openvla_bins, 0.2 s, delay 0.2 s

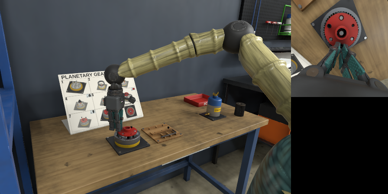R -131 129 871, -3 95 30, -29 28 -92, 9. Base. Camera 473, 3 -95 -31

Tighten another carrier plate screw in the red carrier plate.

126 129 125 129 81 112 54 128 128 128
